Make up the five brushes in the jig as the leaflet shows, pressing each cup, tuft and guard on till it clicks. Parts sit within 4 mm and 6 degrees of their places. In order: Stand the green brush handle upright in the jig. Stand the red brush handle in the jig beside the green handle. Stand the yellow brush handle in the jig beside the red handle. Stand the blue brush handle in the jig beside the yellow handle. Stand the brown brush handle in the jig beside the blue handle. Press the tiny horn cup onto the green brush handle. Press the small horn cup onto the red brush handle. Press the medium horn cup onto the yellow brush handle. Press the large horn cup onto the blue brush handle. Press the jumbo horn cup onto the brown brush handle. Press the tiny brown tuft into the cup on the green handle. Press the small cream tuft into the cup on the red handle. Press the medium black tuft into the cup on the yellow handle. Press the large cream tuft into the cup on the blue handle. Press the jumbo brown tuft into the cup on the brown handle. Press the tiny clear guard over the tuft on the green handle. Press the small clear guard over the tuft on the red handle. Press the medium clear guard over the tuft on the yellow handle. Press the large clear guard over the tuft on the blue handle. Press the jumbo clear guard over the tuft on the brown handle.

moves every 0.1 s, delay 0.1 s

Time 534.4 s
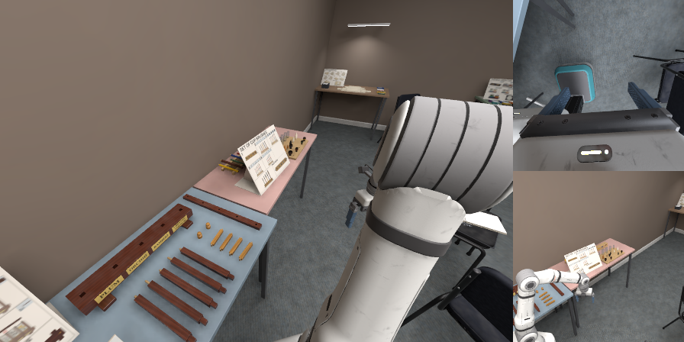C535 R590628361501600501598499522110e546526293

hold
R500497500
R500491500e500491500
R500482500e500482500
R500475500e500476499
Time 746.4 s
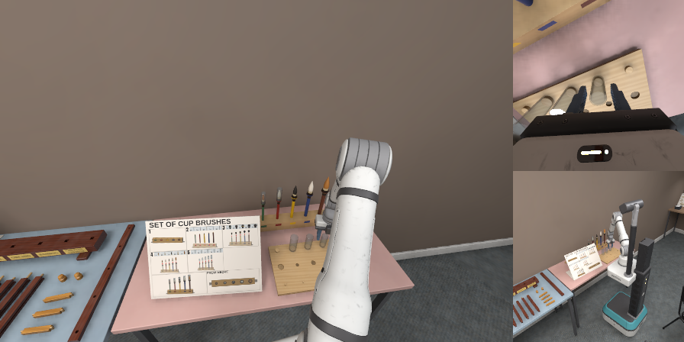C535 R578693392500600500598500482045e558558341

R500515499
R500508499
hold
hold
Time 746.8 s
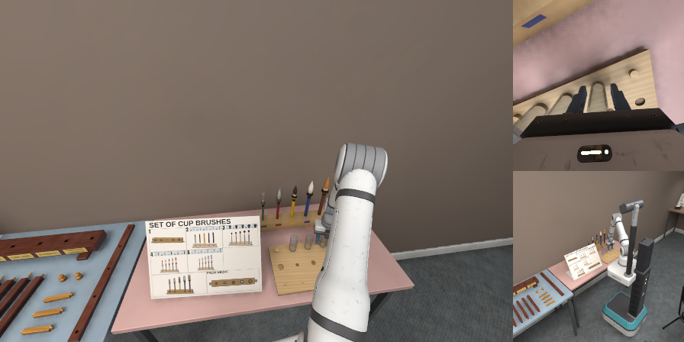C535 R578699392500600500598500482045e560563345

hold
R500500500500500500460
R500500500500500500460
R500500500500500500460
R500499500500500500467
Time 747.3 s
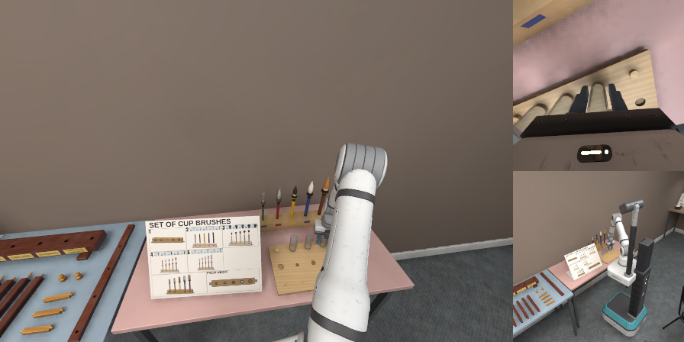C535 R578699392500600500598500482033e560563345

hold
hold
R500500500
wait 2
R500487500
R498473501
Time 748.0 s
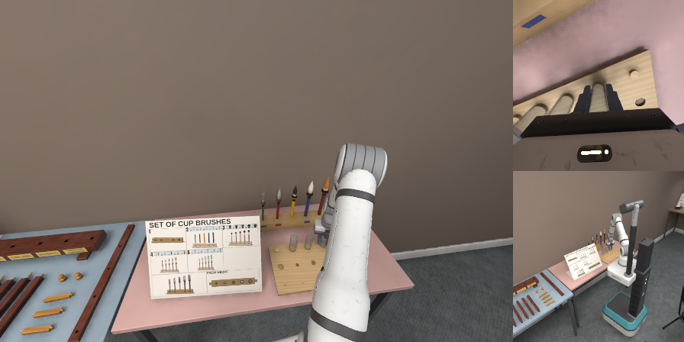C535 R578699392500600500598500482028e559562344

R494458503
R488452505
R481447509
R475446511
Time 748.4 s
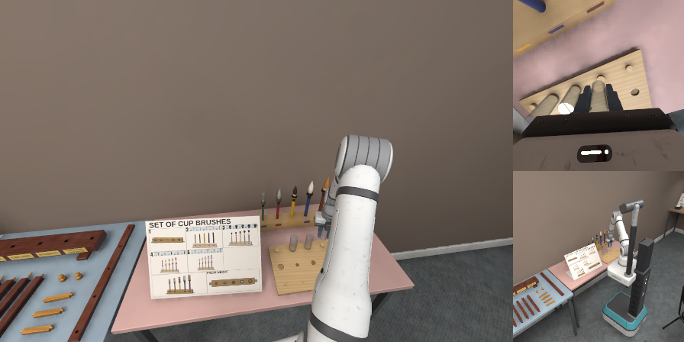C535 R574682393500600500598500482028e553551336

R471443515
R468441518
R467440523
R467442527
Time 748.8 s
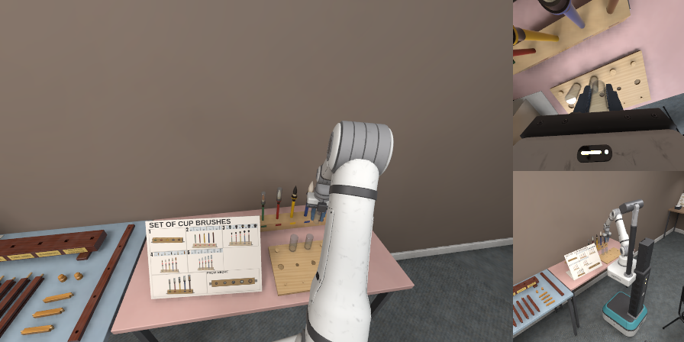C535 R562658400500600500598500482028e544542328

R470446535
R472453541
R477464545
R481476544
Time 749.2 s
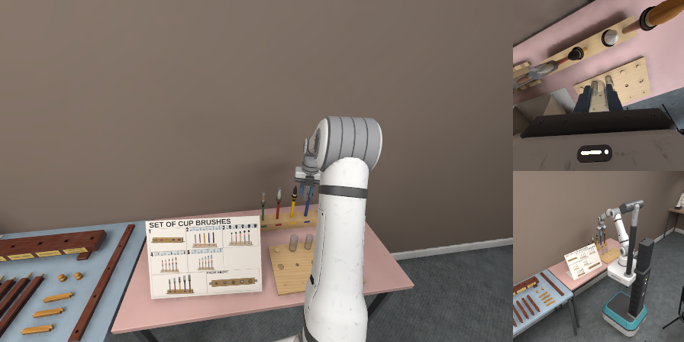C535 R551639412500600500598500482028e539542329

R488490535
R492501523
R497504511
hold
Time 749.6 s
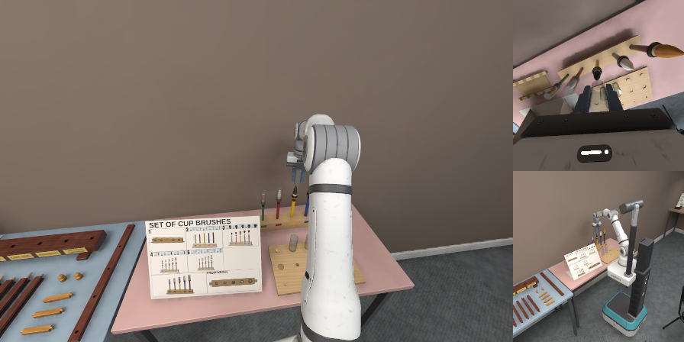C535 R545633426500600500598500482028e537550338

R500500500
hold
hold
hold
hold
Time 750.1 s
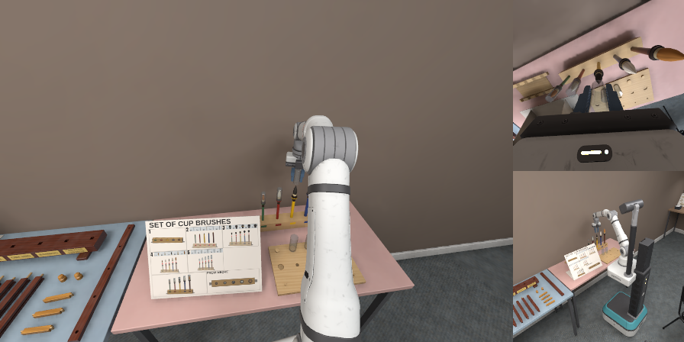C535 R545634427500600500598500482028e537550338

R500509500
R500519500499500500500
R500529500
R500532500
R500528499
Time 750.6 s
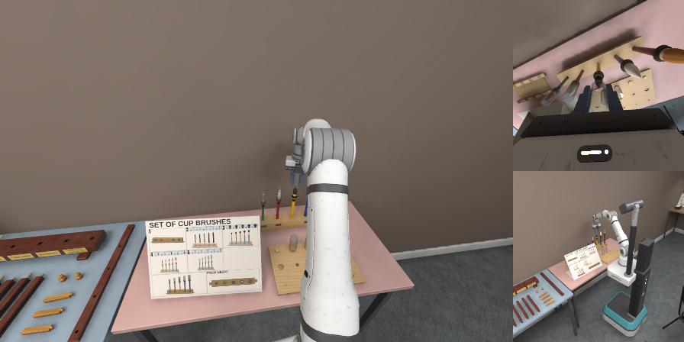C535 R545642427500600499598500482028e537553341

R500521499
R500512500
R500507500
hold
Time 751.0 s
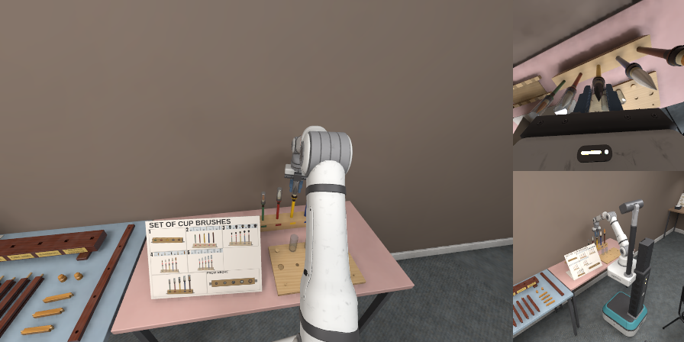C535 R545650427500600499598500482028e537554343

hold
hold
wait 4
R500501500
R501502499
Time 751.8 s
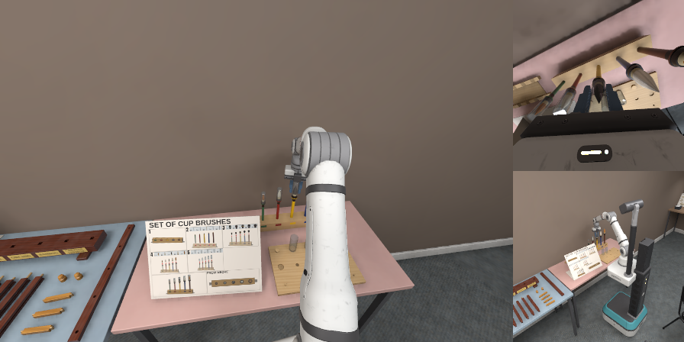C535 R545650427500600499598500482028e537555343

R501503499
R500503500
R500504500
R500504500
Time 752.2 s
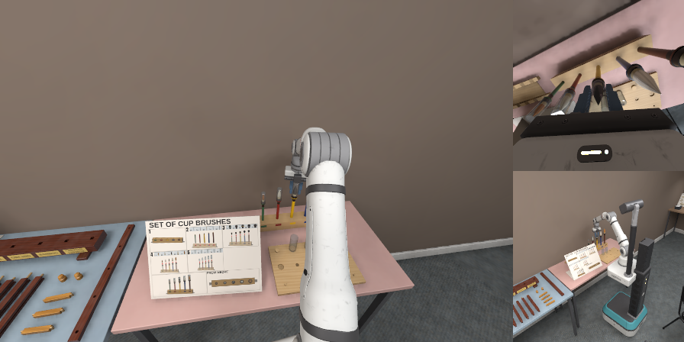C535 R545651427500600499598500482028e537555343

hold
hold
hold
R500503500
R500507500
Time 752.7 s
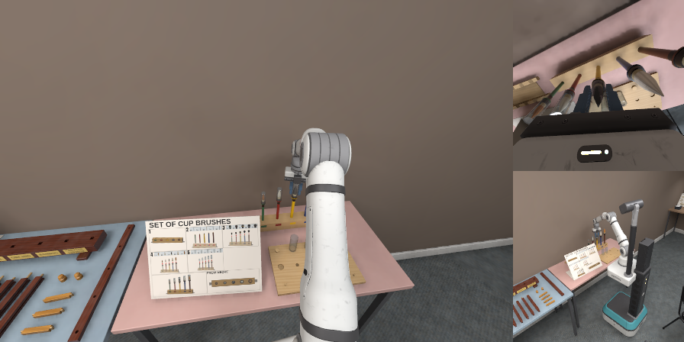C535 R545653427500600499598500482028e537555344

R500510500
R500510499
R500511499
R500510499
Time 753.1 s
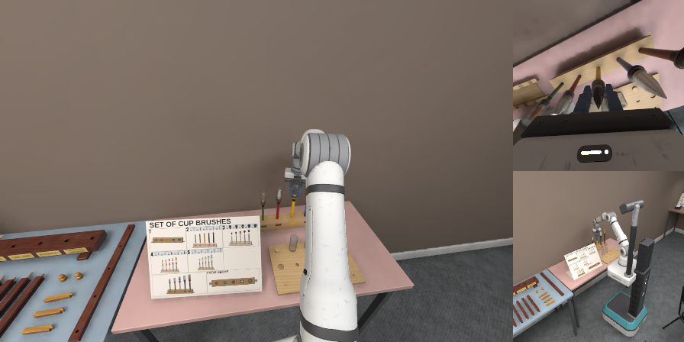C535 R545654427500600500598500482028e538556345

R500505500
R500500500
R500497500
R500495499
R500495499
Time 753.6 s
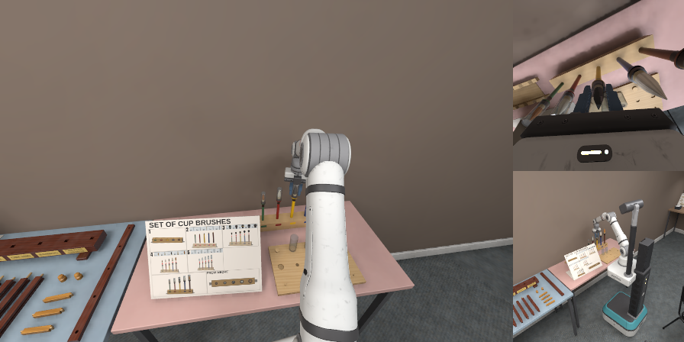C535 R545654427500600499598500482028e538556344

hold
hold
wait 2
R500502500
R500504500500500500510
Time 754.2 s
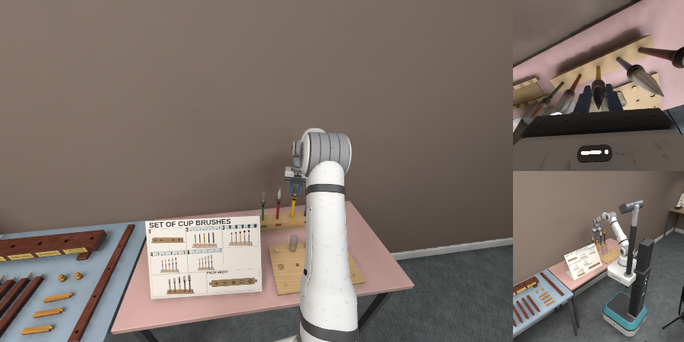C535 R545652427500600499598500482028e537555344

hold
hold
hold
hold
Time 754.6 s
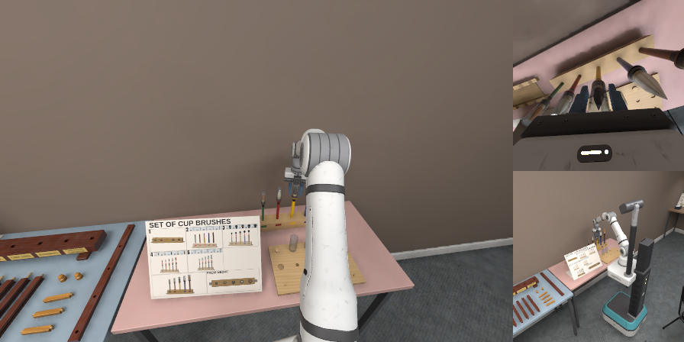C535 R545654427500600499598500482038e537555344

hold
R498494489500500500510
R497491477
R500494465500502500500
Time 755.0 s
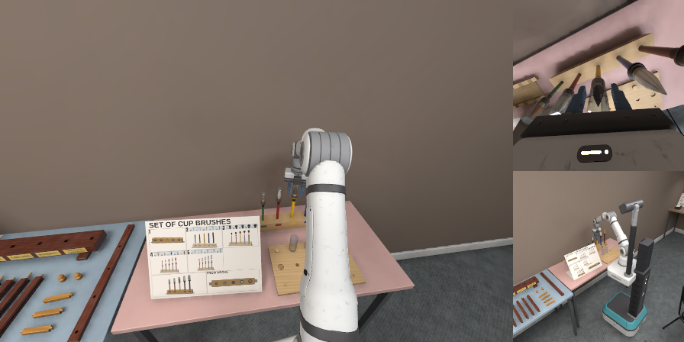C535 R545652422500600499598500482048e537552340

R507506459500505500500
R516522456500510500500
R523534455500513500500
R525538457500513500500
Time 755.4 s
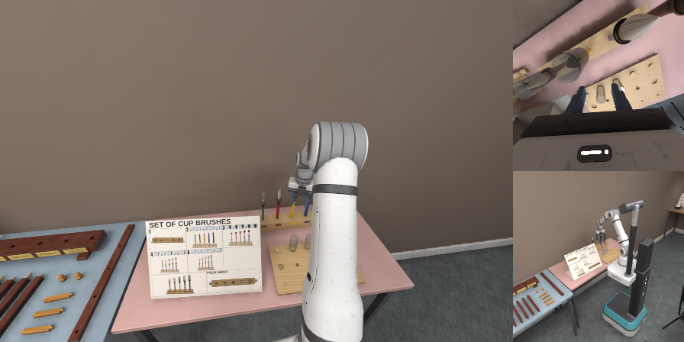C535 R550659406500600500596500470048e540545333

R523538460500511500500
R519535466500509500500
R516533472500507500500
R511527482
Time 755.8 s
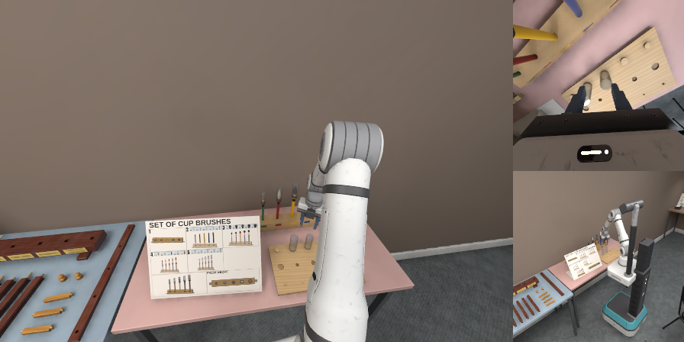C535 R558672393499600500591501459048e544545332

R506521490
R502511496
hold
hold
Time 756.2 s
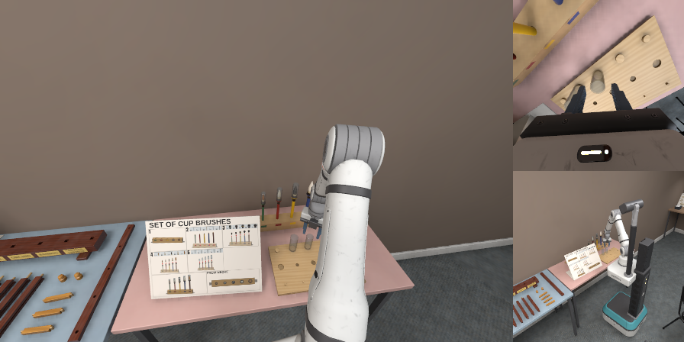C535 R560680389500600500590501457048e547548334

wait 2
R499510501
R499520501
R499531501
R500534500
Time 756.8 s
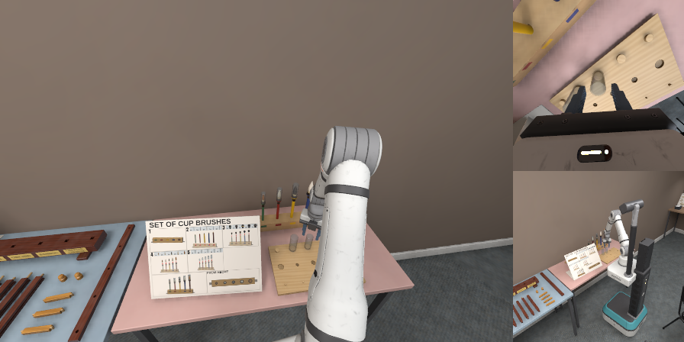C535 R560685389500600500590500457048e548552339

R500533499
R500528500
R500518500
R500510500
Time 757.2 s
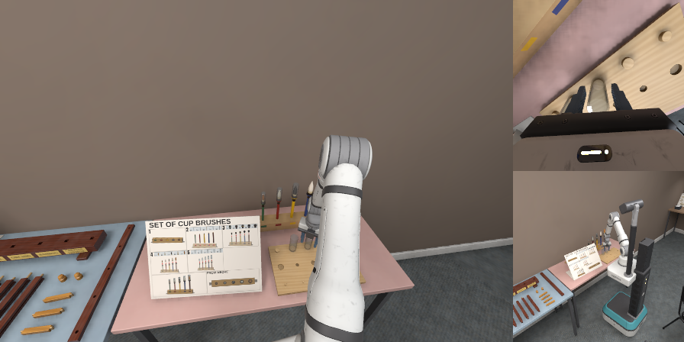C535 R560696389500600500590500457048e549558344

hold
hold
hold
R500499499500500499460
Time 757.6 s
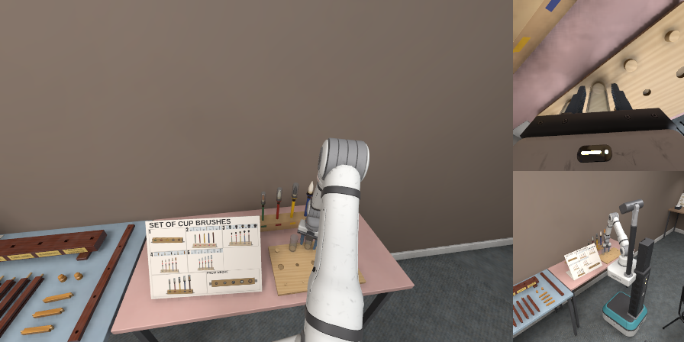C535 R560699389500600500590500457048e549560346

R500500500500500499460
R500500500500500500460
R500500500500501500460
hold
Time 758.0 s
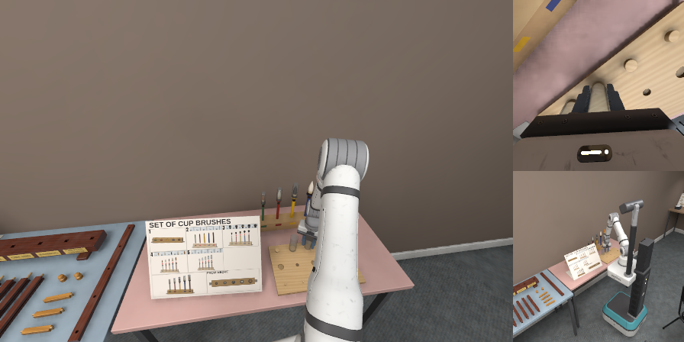C535 R560699389500600500590500457031e549560345

R500499500500500500500
hold
hold
hold
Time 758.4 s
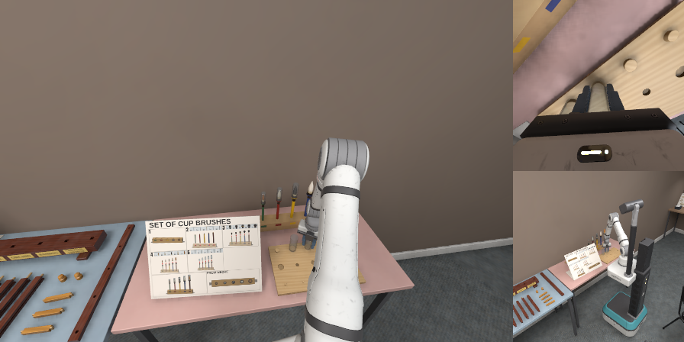C535 R560699389500600500590500457030e549560345

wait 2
R500487500
R500473501
R500458504
R501451508
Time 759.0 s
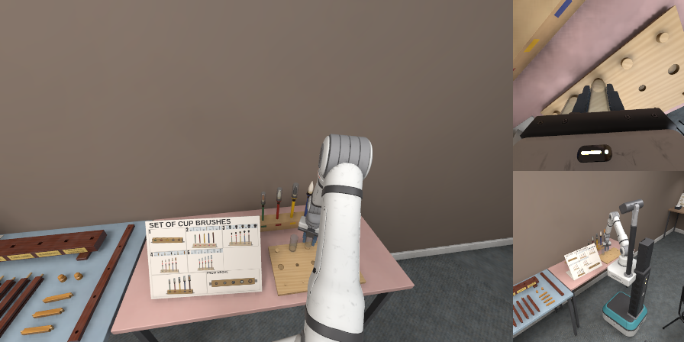C535 R560690390500600500590500457030e548554341

R502445514
R502442518
R502438522
R503435525
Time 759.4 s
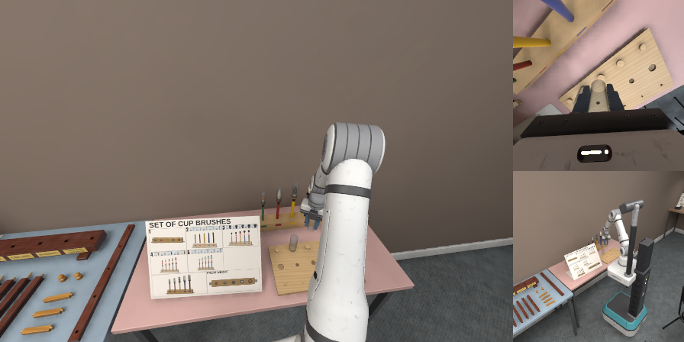C535 R560666397500600500590500457030e545544331

R503434528
R504435531
R504438536
R504443540
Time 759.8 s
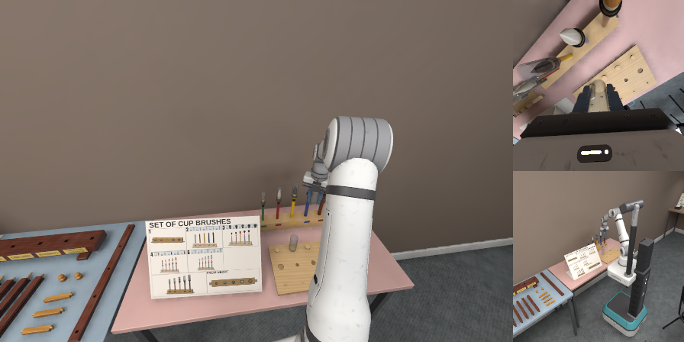C535 R562639409500600500590500457030e543541328

R505458546
R505476549
R505495539
R503506525
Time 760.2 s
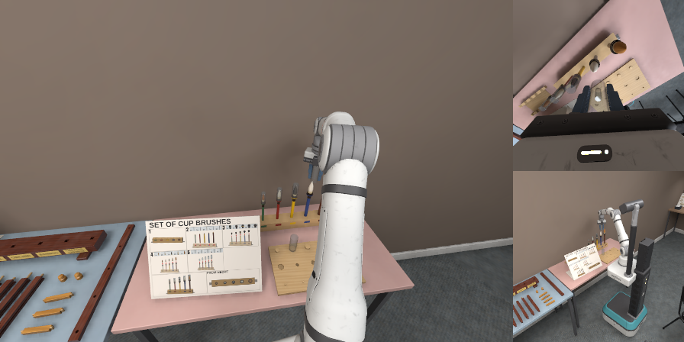C535 R563627425500600500590500457030e544547335

R501507511
hold
hold
hold
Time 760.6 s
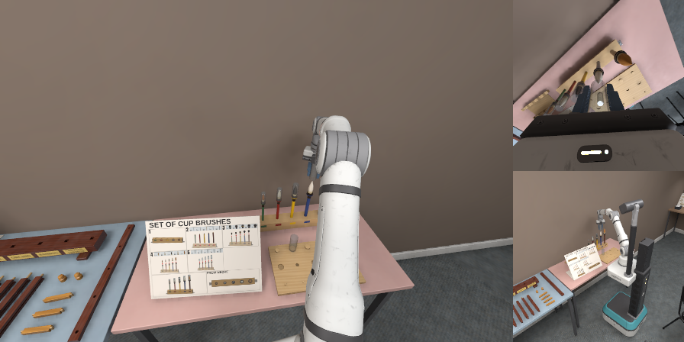C535 R564629429500600500590500457030e545553340

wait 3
R501510500
R501521500
R501532500
R500535500
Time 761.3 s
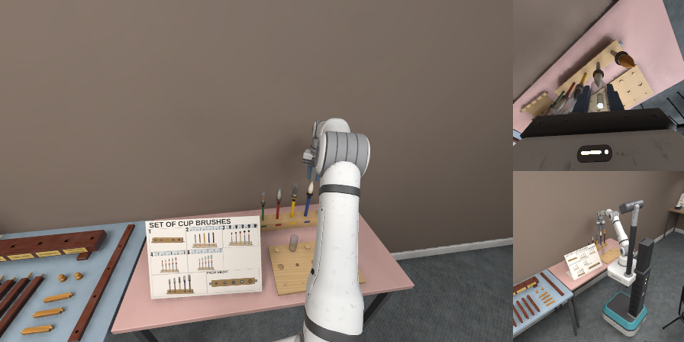C535 R564636429500600500590500457030e546554342

R500532499
R500525499
R500515499
R500508500
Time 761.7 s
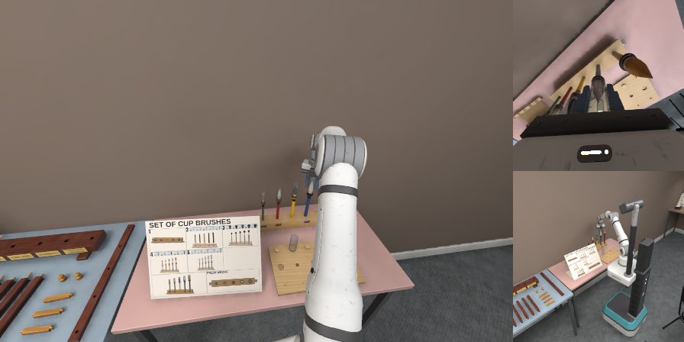C535 R564647429500600500590500457030e546557344

hold
hold
hold
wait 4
R500501500499500501500
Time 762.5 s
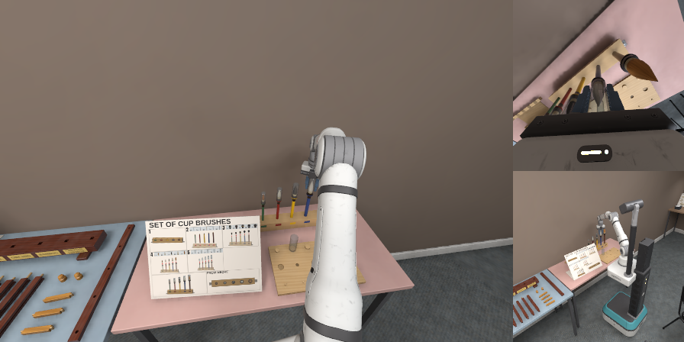C535 R564648429500600500590500457030e546557344

R500503500
R500504500
R500503499
R499503499
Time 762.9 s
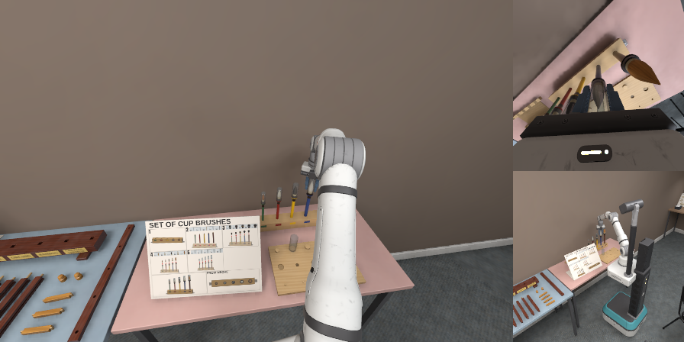C535 R564649429499600499590500457030e547558345

R500504500
R500505500
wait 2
R500500500
R500497500
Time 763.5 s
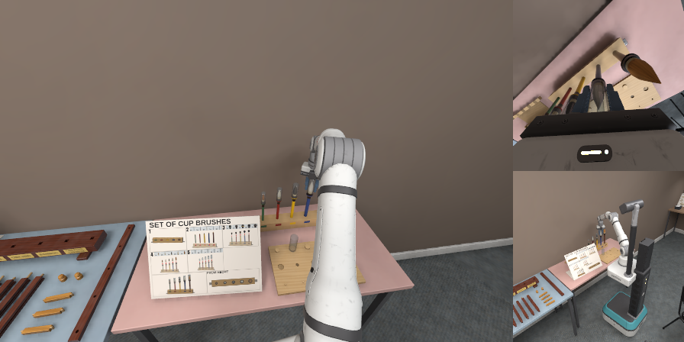C535 R564649429499600499590500457030e547558345

R500496500
hold
hold
hold
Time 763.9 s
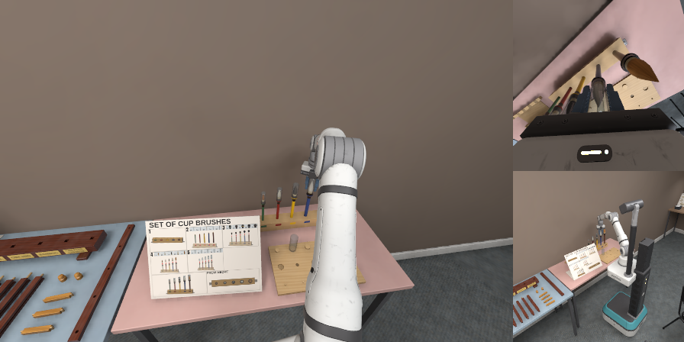C535 R564648429499600499590500457030e546558345

hold
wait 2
R500501500
hold
R500502500
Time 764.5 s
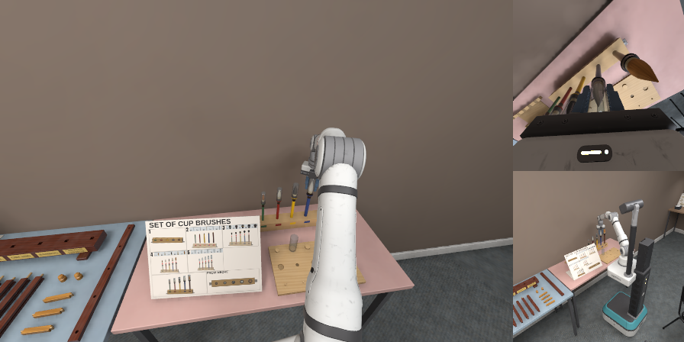C535 R564648429499600499590500457030e546558345

R500503500
R500504500
R500504500
hold
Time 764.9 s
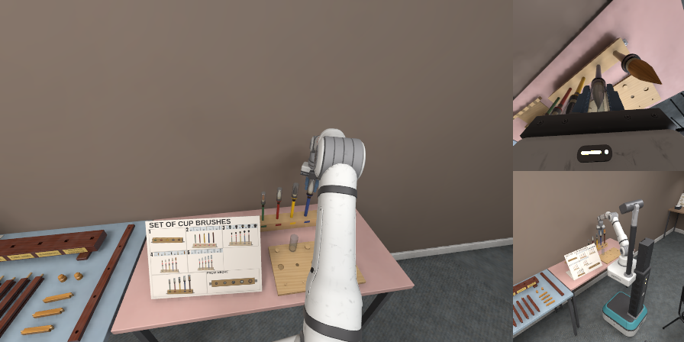C535 R564649429499600499590500457030e546558345

hold
hold
R500503500
R500507500
